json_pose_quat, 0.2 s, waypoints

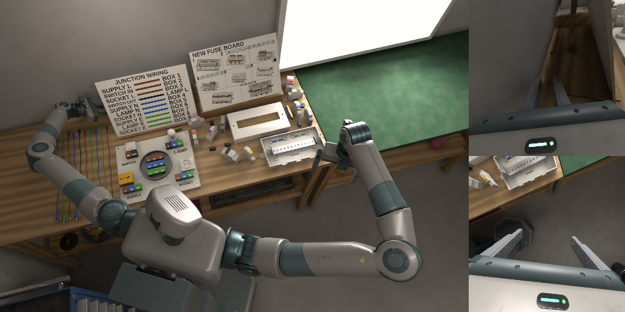R 416 -449 352, 0 0 -100, 0 -100 0, 128. L 670 633 44, 62 -56 -55, -69 -72 -4, 29. Base. Camera -130 -271 1408, 44 15 -88, 27 -96 -3
{"right": {"position": [0.416, -0.449, 0.352], "rotation": [0.000, -1.000, 0.000, 0.001], "gripper": 0.128}, "left": {"position": [0.670, 0.633, 0.044], "rotation": [0.160, 0.812, -0.336, 0.449], "gripper": 0.029}, "base": [0.000, 0.000, 0.000]}

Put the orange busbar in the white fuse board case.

{"right": {"rotation": [0.001, -1.000, 0.000, 0.001]}, "left": {"position": [0.695, 0.601, 0.034], "rotation": [0.177, 0.782, -0.325, 0.502]}}
